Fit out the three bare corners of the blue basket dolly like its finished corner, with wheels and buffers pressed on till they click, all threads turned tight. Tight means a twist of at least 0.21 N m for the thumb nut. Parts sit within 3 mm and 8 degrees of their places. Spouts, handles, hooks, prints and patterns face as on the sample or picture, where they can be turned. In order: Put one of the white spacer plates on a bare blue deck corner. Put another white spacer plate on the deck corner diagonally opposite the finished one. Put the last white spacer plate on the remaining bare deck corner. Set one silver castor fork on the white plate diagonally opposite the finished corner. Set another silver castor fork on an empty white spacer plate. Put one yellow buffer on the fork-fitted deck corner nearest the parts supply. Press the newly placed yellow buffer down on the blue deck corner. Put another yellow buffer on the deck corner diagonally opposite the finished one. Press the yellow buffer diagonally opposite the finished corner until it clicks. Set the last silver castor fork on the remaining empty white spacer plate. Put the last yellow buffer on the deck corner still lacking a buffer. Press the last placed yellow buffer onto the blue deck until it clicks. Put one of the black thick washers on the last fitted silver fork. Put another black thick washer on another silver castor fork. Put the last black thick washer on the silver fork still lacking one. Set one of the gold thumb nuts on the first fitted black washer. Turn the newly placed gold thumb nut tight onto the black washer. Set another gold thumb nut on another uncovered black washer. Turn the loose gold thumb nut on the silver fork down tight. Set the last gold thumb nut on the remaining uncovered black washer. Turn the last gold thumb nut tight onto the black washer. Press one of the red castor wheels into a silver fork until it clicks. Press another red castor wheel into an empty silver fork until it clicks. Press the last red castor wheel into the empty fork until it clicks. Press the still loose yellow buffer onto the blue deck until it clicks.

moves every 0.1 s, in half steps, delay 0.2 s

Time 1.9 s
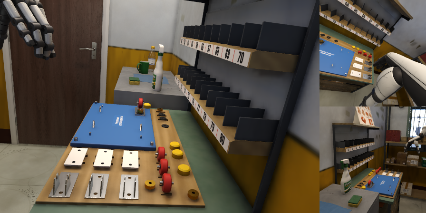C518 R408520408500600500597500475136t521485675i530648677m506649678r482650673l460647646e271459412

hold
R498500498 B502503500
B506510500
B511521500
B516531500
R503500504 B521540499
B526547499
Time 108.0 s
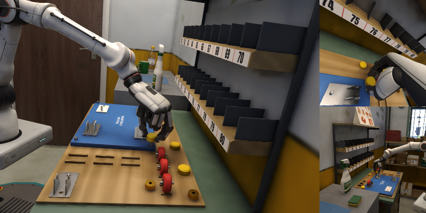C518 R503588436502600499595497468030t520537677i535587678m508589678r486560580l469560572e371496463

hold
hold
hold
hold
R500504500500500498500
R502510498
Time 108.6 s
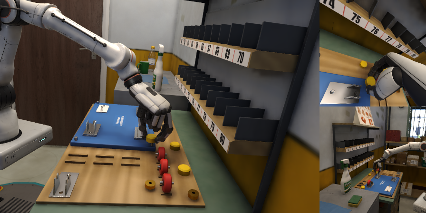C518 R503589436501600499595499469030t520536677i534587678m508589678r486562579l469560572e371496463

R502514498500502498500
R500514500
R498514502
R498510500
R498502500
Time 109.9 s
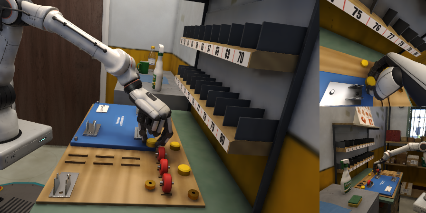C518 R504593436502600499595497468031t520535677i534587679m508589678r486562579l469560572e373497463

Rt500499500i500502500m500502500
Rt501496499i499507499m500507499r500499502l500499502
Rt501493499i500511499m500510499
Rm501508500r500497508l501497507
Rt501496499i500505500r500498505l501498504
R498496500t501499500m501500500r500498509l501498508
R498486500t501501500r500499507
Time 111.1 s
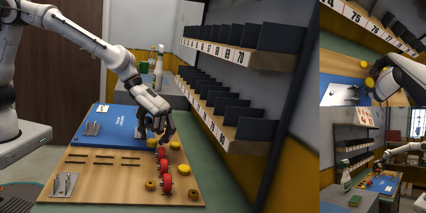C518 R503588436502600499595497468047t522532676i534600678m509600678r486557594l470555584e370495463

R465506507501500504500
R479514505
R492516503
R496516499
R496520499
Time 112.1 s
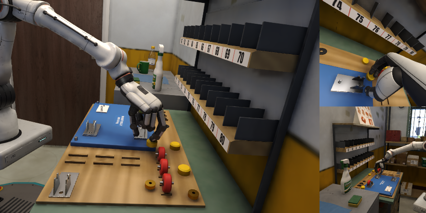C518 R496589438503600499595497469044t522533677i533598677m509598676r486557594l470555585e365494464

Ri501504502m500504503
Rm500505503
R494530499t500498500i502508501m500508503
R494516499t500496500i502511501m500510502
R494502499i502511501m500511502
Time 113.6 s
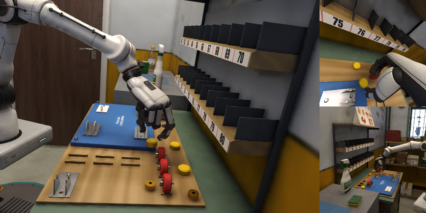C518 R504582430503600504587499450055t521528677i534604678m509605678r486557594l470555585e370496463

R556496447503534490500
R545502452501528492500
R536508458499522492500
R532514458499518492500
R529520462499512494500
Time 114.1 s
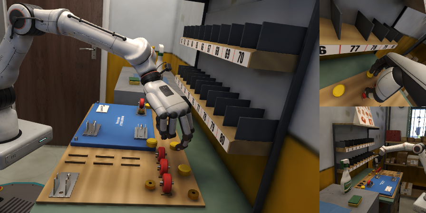C518 R521582414512599506564497424054t521528677i533604678m509605678r486557594l470555585e388505458

R527524463499508496500
R524526469497504496500
R520524474497502496500
R512520485
R505514493
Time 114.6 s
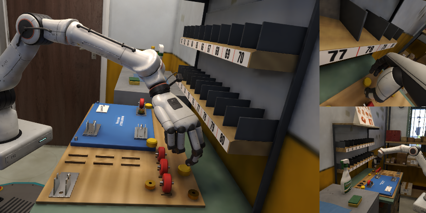C518 R528589405516599504559494419054t521528677i533604678m509605678r486557594l470555585e396511454

R500506498
R498502500
R498500500
hold
hold
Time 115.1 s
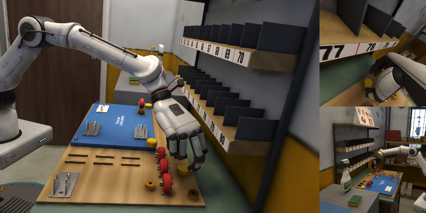C518 R529591404517599504559493419054t521528677i533604678m509605678r486557594l470555585e397512454

R500508502499500504500
R502518502499500506500
R502528502499500510500
R502526500498500512500
R500520500499500510500
R500512500
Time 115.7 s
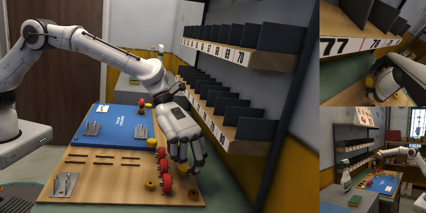C518 R530595404511599503559496419054t521528677i533604678m509605678r486557594l470555585e401516453

R498504500500500502500
R498500500
hold
hold
Rt500505500i500495500m500495500
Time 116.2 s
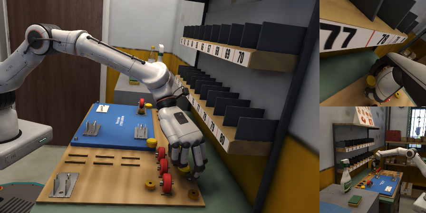C518 R530598404507600503559498419054t521528677i533604678m509605678r486557594l470555585e402517453

hold
R498500500i500495500m500495500
Rt500505500i500495500m500495500
Rt500505500i500495500m500495500
Rt500506500i500495500m500495500
Rt500506500i500495500m500495500
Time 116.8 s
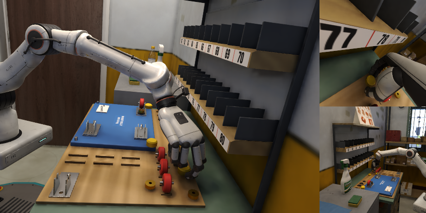C518 R530598404507600503559498419044t521532677i533597678m509598678r486557594l470555585e402517453

Rt500507500i500495500m500495500
Rt500507499i500495500m500495500
Rt500503499i500499500m500495500
Rt500509498i500497499m500498499
Rt501521495i499492497m500493497r500500497l500501497
Rt503532491i498486496m500488495r500500496l501500496
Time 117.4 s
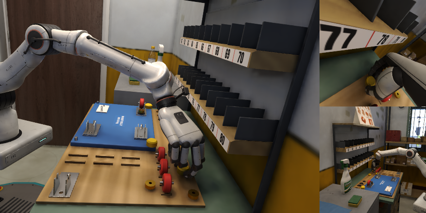C518 R530598404507600503559498419034t521535677i534590678m509590678r486557594l470555585e402517453

Rt503535489i498485495m500486494r500500496l501501496
R498494500500502500500r500500496l501501496
R496484503500504498500t503533490i497485495m499485494r499500496
R487466510501512496500r499500496l501501497
R471446518501526494500r500501496l500501497
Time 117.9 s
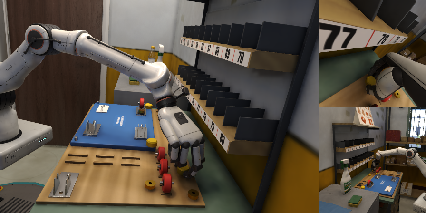C518 R530598404507600503558498419030t521538677i534589678m509590678r486557589l470556580e402518453

R456434530499542494500
R440430540499554494500r500501496l500501497
R425438544499562494500
R408452540500566498500r499501497l500501497
R396476534501562504500
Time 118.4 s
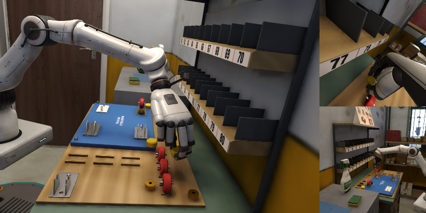C518 R521585410514599500532495405030t521538677i534590678m509590678r486558583l470558575e395510459

R385494531501558508500r500502498
R379506526501556508500
R380512524503554506500
R378514522503554506500
R378516522505552509500
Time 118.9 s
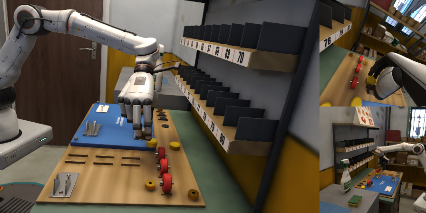C518 R494579419513599492477495403030t521538677i534590678m509590678r486560580l469559572e385503466

R380516522505550507500
R380514522505552507500
R380514524505552507500
R388514521505550507500
R403514519503544504500
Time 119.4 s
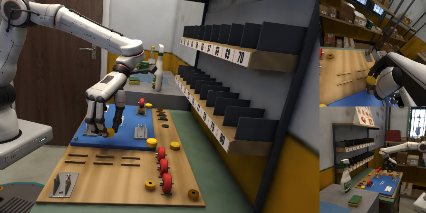C518 R462583426507599490435497424030t521538677i534590678m509590678r486560580l469559572e374497467

R421514516503536504500
R444514511503526504500
R467514506503516504500
R484510502
R492506501502502502500
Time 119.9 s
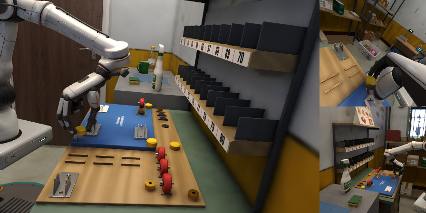C518 R438587431503600491412498453030t521538677i534590678m509590678r486560580l469559572e364494467

hold
R498500500500502500500
hold
hold
hold
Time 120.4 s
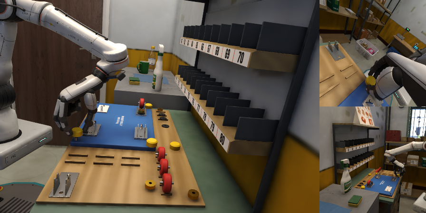C518 R437588431501600492411498455030t521538677i534590678m509590678r486560580l469559572e365494467

hold
R499506496
R497512494
R497516496
R498516500
R498514500
R498508500
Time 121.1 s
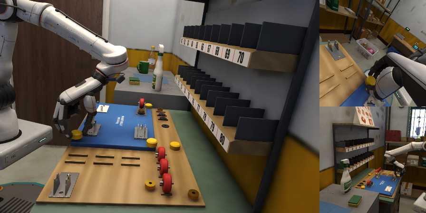C518 R436591430501600492411498455030t521538677i534590678m509590678r486560580l469559572e366494466

R498504500t505532490i498484495m500485493r499501499
hold
hold
hold
Rt503525494i498488497m499489496
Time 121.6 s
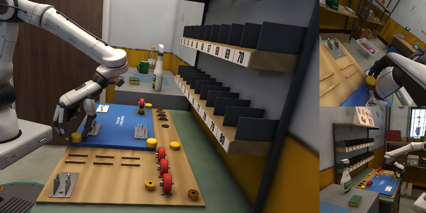C518 R436593430501600492411498455030t522538677i534589678m509590677r486561579l469559572e366494466

Rt501508498i499496499m500496499
Rt500499500i500501500m500501500
Rt500499500i500501500
Rt500499500i500502500m500501500
Rt500498500i500502500m500502500
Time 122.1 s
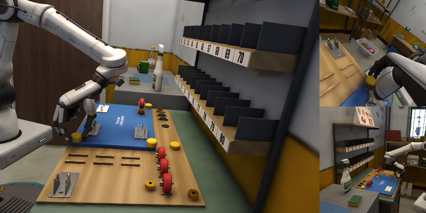C518 R436593430501600492411498455032t522537677i534590678m509591678r486561579l469559572e366494466

Rt500495500i500507500m500506500r500499502l500499502
Rt500495500i499508500m500509500
Rt500498500m500506500r500497509l501497507
Rr500498506l501498505
R498496500l502497505
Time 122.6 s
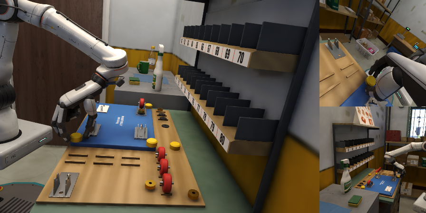C518 R436593430501600492411498455044t521532677i534598678m509598678r486560581l468558574e366494466

R498486500t500501500r500498505l501498504
R500476500
R504470503r500499504
R509470505504500501500r500501502l501501502
R525480511508500503500r500501502
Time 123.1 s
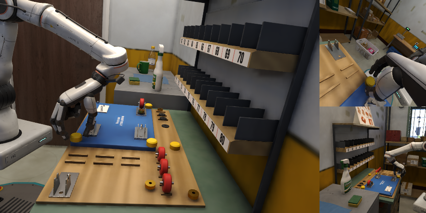C518 R436590430502600492411498455046t521533677i534600678m509601678r486556591l470554582e365494466

R536496517512500504500r500501502
R532510516510500503500l500501501
R515516508506500501500
R504516503
R500514500
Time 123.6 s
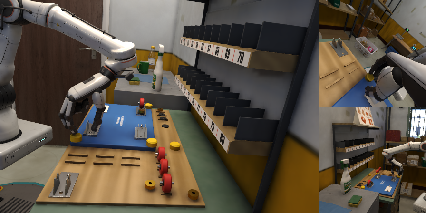C518 R443587434499600498411499455046t521533677i534600678m509601678r486557593l470555584e371496466

R500520500
R500526500
R500530500m500500501
R500532500
R500532500i501500501
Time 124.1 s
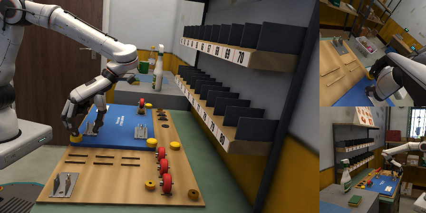C518 R444589434499600498410498456046t521533677i533600677m509600677r486557594l470556584e373496466

hold
Ri501501502m500501502
hold
R502528500m500502503
R500516500i501502502
R500500500
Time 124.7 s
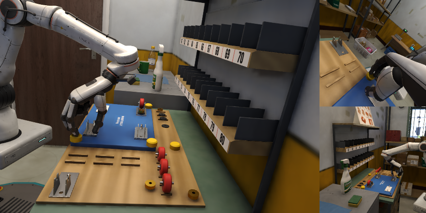C518 R443589434497600497410496456045t521533677i533599678m509599677r486557594l470556584e374497466

R500490498
R499482492
R500478472499504494500i500500499m500500499
R501482450495510495500
R504490422492514497500i500499499m500499499
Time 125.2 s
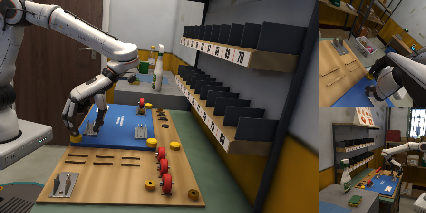C518 R444587434499600499411498455047t521533677i534601679m509601680r486557594l470556584e372496466

R507496402488516496500
R507500392486518496500
R507500390485520494500
R507498386482520496500
R507498386482518498500
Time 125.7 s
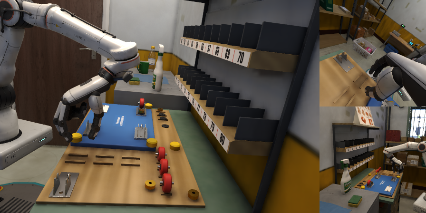C518 R445585409502599490405498469046t521533677i534600678m509600678r486557594l470556584e378499458

R508498392484518498500
R508498398484518496500
R506498414486514496500
R505500434488510498500
R503504460492506499500
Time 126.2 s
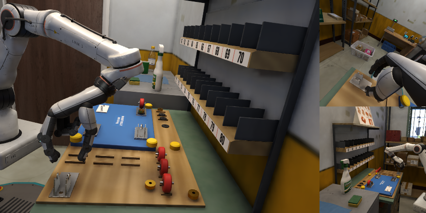C518 R447584381501598478401498485046t521533677i534600678m509600678r486557594l470556584e386506449

R502506482
R501506494496500499500
hold
hold
R498498502
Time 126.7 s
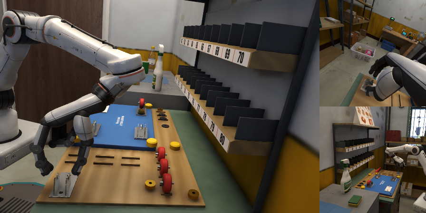C518 R448586371500596472400497491046t521533677i534600678m509600678r486557594l470556584e390510444

hold
hold
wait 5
R499514504500502500500t500501500
R497528504
R498540502500502500500
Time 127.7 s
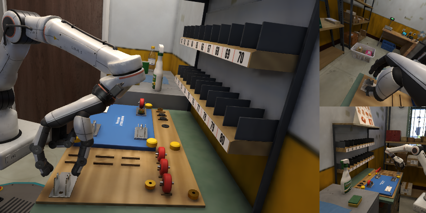C518 R448586371500596472400497491046t521533677i534600678m509600678r486557594l470556584e390509444

R498542502
R498534502
R498518502
R498506502
hold
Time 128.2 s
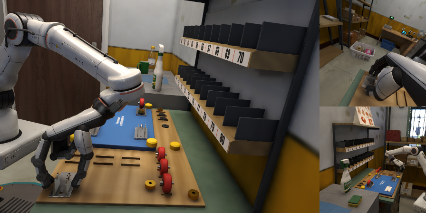C518 R448596371499596472400497492045t521534677i534600678m509600678r486557594l470556584e392511443

R498500502
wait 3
Rt500506500i499494500m500494500
hold
Rt500505500i500494500m500494500
Rt500505500i500494500m500494500
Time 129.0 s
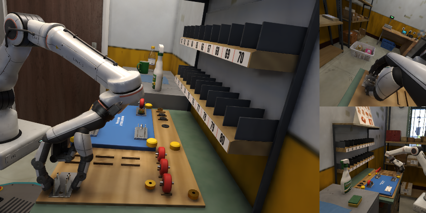C518 R448597371500596472400497492039t522537677i534597678m509597679r486557594l470556584e392511443

Rt500505500i500494500m500494500
Rt499500500i500494500m500499499
R500500500i500494500
Rt500508498i500497499m500494498
Rt502521494i499493497m500488496r500500496l500500497
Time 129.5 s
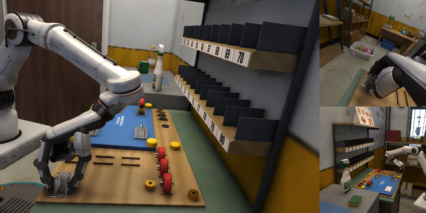C518 R448597371500596472400497492030t522540677i534589679m509593679r486557594l470556584e392511443

Rt504532490i498488495m499484494l501500496
R498494502500498500500t504534489i497486495m499482493r500500496l501501496
R497484508500496500500r500500496l501501496
R497472522500486498500m499481492r500500496
R494462544500470498500r500501496l501501497
